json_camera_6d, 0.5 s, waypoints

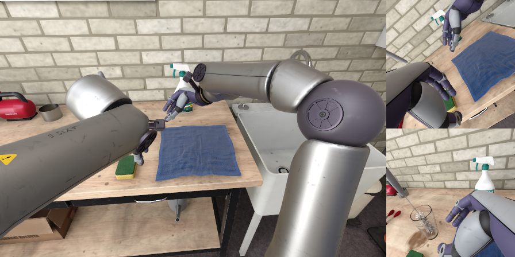R -88 -52 675, -69 64 33, -13 -56 82, 44, tips 17 22 136, 25 82 138, 6 82 137, -15 82 134. L -141 70 529, 0 81 58, 9 58 -81, 32, tips 17 -28 136, 25 -76 138, 5 -77 138, -14 -78 134. Camera 560, 0 -81 -58
{"right": {"position": [-0.088, -0.052, 0.675], "rotation": [-0.710, -0.524, -0.470, -0.129, -0.559, 0.819], "gripper": 0.044, "thumb": [0.017, 0.022, 0.136], "index": [0.025, 0.082, 0.138], "middle": [0.006, 0.082, 0.137], "ring": [-0.015, 0.082, 0.134]}, "left": {"position": [-0.141, 0.070, 0.529], "rotation": [0.996, -0.051, 0.071, 0.087, 0.578, -0.811], "gripper": 0.032, "thumb": [0.017, -0.028, 0.136], "index": [0.025, -0.076, 0.138], "middle": [0.005, -0.077, 0.138], "ring": [-0.014, -0.078, 0.134]}}

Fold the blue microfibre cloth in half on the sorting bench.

{"right": {"position": [0.066, 0.050, 0.691], "rotation": [-0.974, -0.182, -0.135, -0.008, -0.567, 0.823], "gripper": 0.044, "thumb": [0.017, 0.022, 0.136], "index": [0.025, 0.082, 0.138], "middle": [0.005, 0.081, 0.137], "ring": [-0.015, 0.083, 0.134]}, "left": {"position": [-0.120, 0.105, 0.630], "rotation": [0.996, -0.051, 0.071, 0.087, 0.581, -0.809], "gripper": 0.034, "thumb": [0.017, -0.026, 0.137], "index": [0.025, -0.077, 0.138], "middle": [0.005, -0.076, 0.137], "ring": [-0.015, -0.078, 0.134]}}
